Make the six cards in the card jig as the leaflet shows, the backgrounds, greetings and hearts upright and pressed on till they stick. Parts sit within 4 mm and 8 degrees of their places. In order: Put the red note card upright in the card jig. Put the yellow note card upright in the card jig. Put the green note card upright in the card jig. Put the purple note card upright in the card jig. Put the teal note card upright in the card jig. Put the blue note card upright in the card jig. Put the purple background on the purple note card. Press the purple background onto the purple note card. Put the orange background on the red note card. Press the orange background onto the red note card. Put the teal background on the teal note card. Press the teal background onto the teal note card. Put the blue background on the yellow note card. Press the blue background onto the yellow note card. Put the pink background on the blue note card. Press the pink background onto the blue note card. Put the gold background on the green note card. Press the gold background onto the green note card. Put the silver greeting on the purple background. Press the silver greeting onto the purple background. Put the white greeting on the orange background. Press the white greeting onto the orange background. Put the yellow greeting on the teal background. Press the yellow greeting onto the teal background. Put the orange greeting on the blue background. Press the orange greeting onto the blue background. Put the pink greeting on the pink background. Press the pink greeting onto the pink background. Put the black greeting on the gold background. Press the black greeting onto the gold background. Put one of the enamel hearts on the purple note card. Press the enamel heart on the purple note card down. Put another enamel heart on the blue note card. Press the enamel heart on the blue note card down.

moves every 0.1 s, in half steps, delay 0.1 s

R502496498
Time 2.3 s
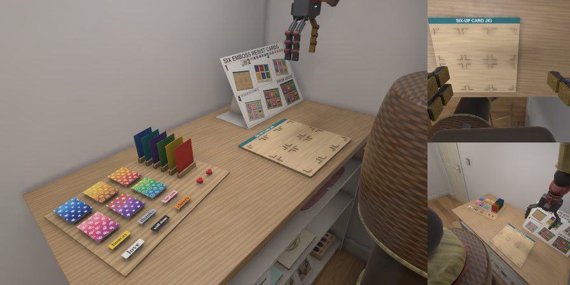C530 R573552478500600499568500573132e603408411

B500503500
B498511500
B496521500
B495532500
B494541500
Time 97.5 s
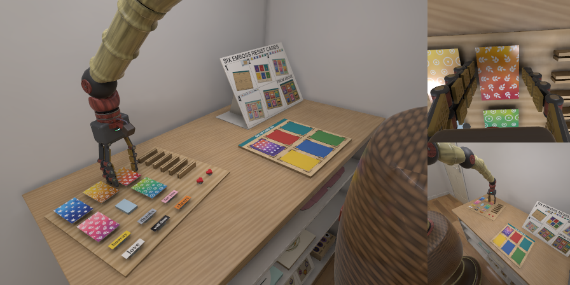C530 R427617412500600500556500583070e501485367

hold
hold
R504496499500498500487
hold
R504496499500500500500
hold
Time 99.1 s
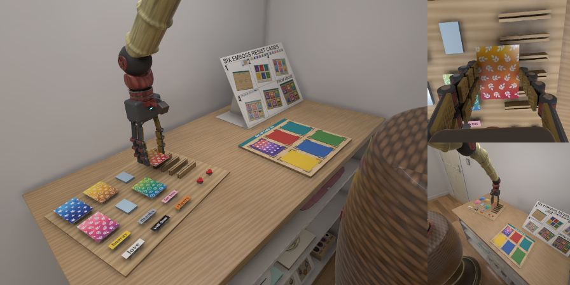C530 R454606422500600499559501581059e516465374

R605496540502504498500
R605496540502504498500
R605496540500506500500
R605496540500506500500
R607498541500506498500
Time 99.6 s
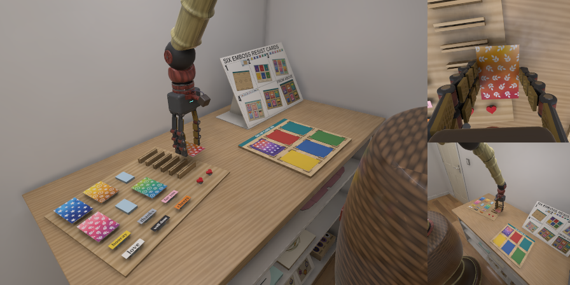C530 R482606433499600499563501578059e530458381

R605498540
R603496540500504498500
R605498540502506498500
R605498540502506500500
R604496538500506500500
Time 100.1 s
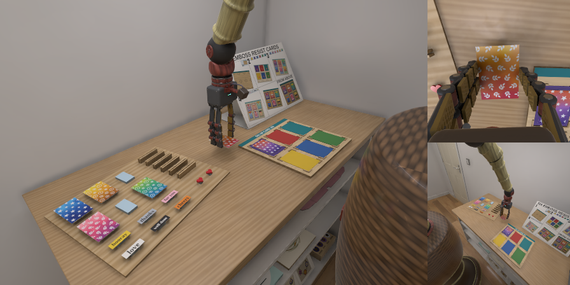C530 R510606444500600499567501575059e545455388

R604496538500506498500
R603496538
R603496540502504498500
R603496538502506498500
R602500536
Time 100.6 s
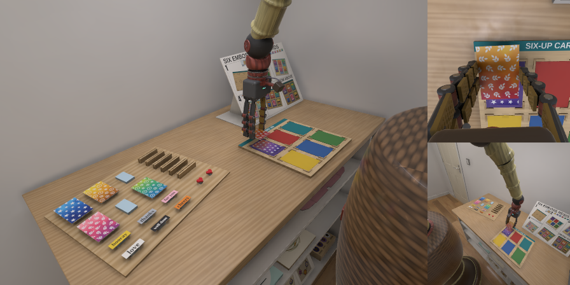C530 R538606455500600499570501571059e560454395

R602504536500504498500
R592514534
R572528528502502500500
R545530514
R517514505
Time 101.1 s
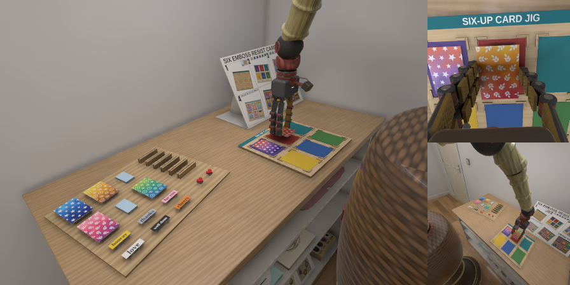C530 R559612463499600499572501570059e572459401

hold
hold
hold
R502496498
R502498498
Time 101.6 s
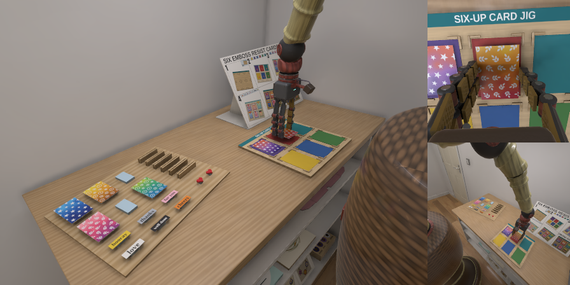C530 R559612464500600499571500570059e573459402

R499508496
R497518496
R497520496
R499512496
R499502496502500500500
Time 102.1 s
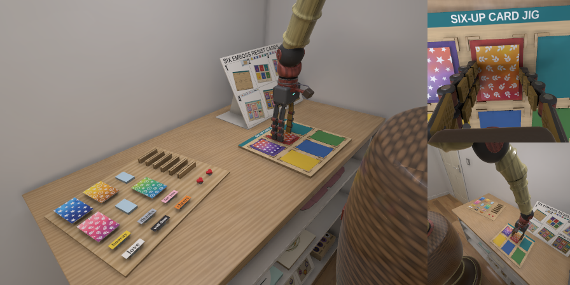C530 R559617464500600499572500570059e572462403

hold
hold
R499498496500500500511
hold
hold
hold
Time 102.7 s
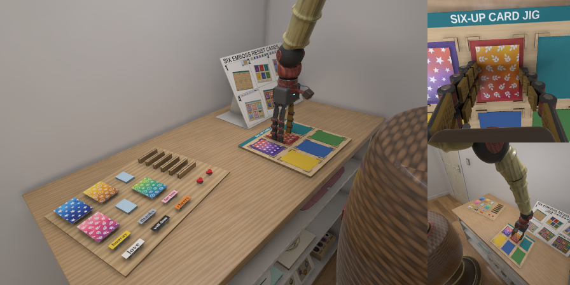C530 R559617464500600500571500570061e572462403

hold
hold
R502494498
R502486498
R507480503
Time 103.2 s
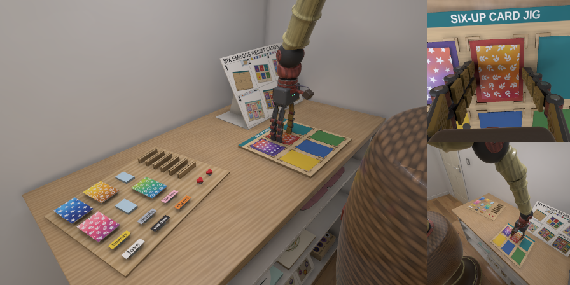C530 R559616463500600500571500570071e572462402

R529484527
R553496547498500500500
R541504537
R516508511
R499508496
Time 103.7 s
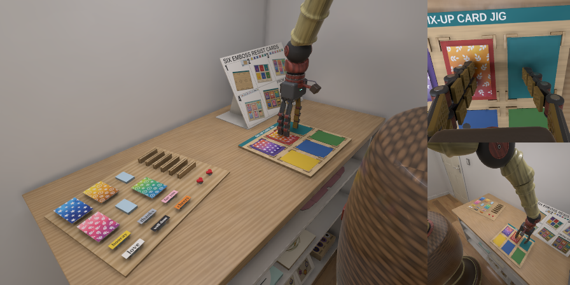C530 R567616471500600498571501570070e577465406

R497508492
hold
hold
hold
R502494498
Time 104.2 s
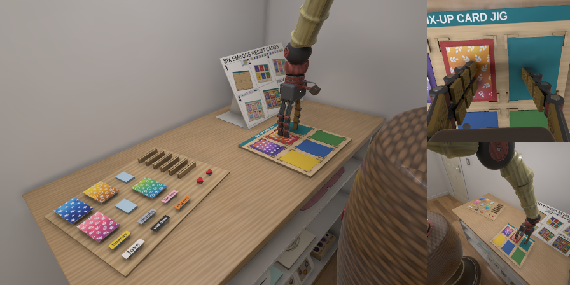C530 R567617471499600498571502570071e577466406

R497480494
R483452485
R463430474
R438442459502498500500
R419468446500496500500
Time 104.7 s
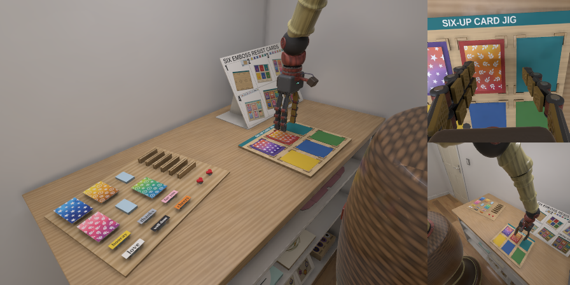C530 R559606466500600500571500570070e573455400

R410488441498494500500
R408496444500494500500
R410498441500496500500
R410496439498496500500
R410496439498494502500
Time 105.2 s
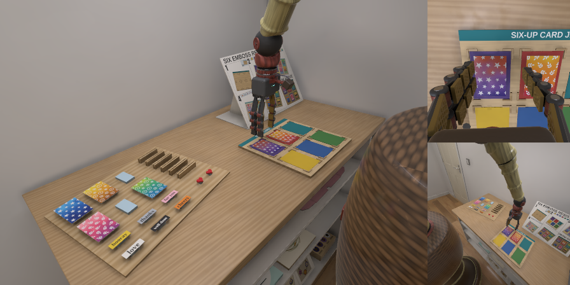C530 R535605451501600499568500573070e558451393

R410496439500494502500
R410496439500496502500
R410496439498496502500
R410496441498494502500
R410496443500494502500
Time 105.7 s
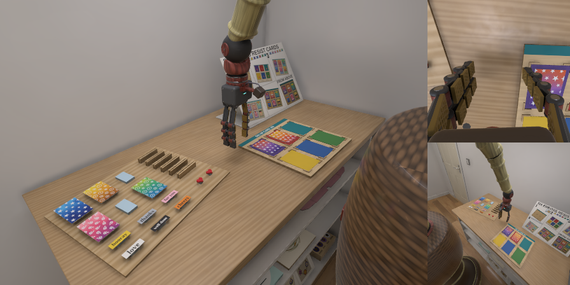C530 R510605435500600500564500577070e544450384

R410496441500494500500
R410496441
R410496441500496502500
R412498441498494502500
R412498441498494502500
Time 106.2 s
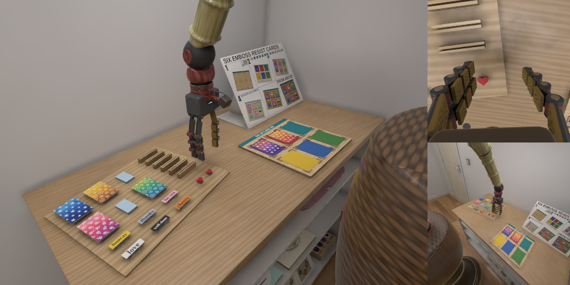C530 R486605420501600500560499580070e530451375

R412496443498496502500
R412496443500496502500
R412498441500494502500
R412500443
R417506446498496502500
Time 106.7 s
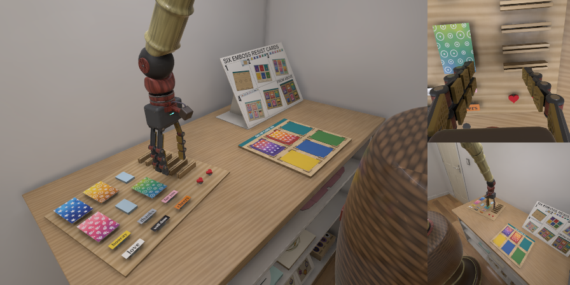C530 R461605404501600501557499582070e517455365

R431518454
R449526467
R474518482
R495504495
hold
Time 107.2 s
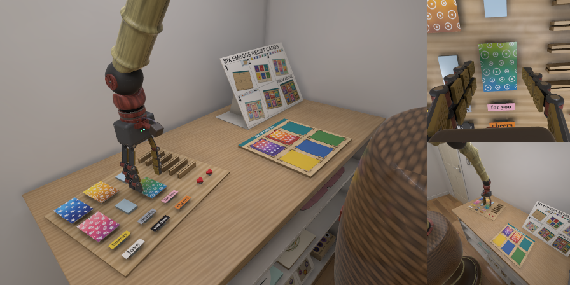C530 R449610397501600500556500583070e509461361

hold
R504514501
R504530501
R504530499
R502516500
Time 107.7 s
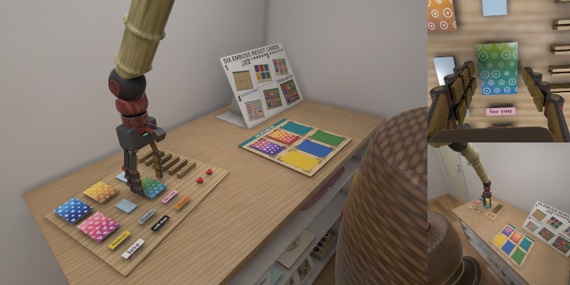C530 R449615397500600500556500583071e508465362

R504506499
R504498499
hold
hold
R502496500500500500486
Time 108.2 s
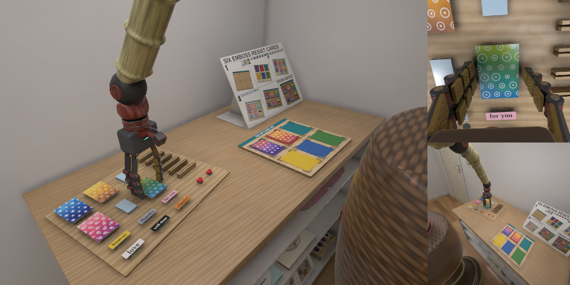C530 R450616397500600500556500583070e508466362

hold
hold
hold
hold
hold
R507492503
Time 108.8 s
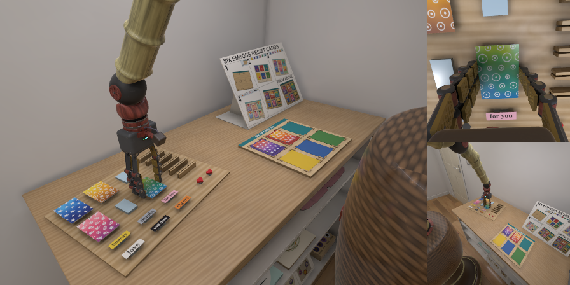C530 R449616397500600500556500583060e508466362

R518466511500500500496
R535440522
R562444538500502500500
R585468552500504498500
R594488558500504498500
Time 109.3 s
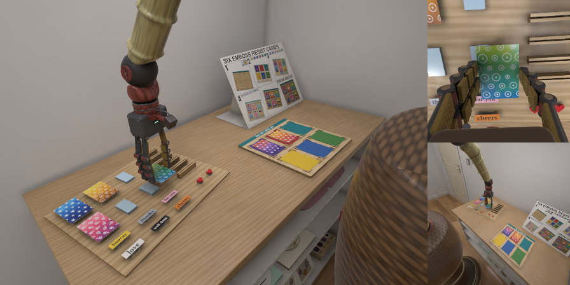C530 R461606404500600500557500582059e517456365

R593494562500504498500
R592498560500504498500
R592496560500506500500
R594496560
R596498558502504498500
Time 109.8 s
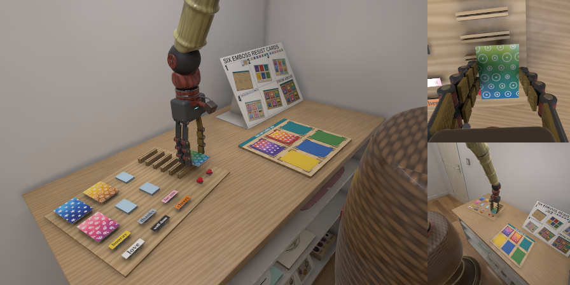C530 R486606421499600499560501580059e530452376

R594498560502506498500
R594498560
R592496560500504500500
R592496558500506500500
R592496558502506498500
